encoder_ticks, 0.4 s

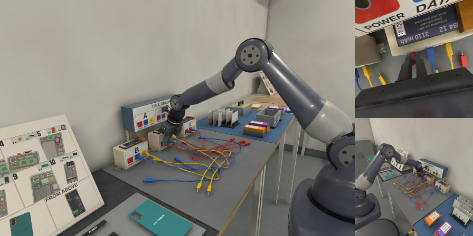R joints -1 52 64 0 39 1, 713 8 42, 42 0 -91, 0 -100 0, 12. Torso joints 417. Base. Camera 140 654 410, 59 -76 -28, -80 -60 -4
2040,2642,2773,2048,2495,2057,12,417,0,0,2048

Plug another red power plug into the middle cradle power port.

2038,2642,2772,2037,2492,2064,27,417,0,0,2048
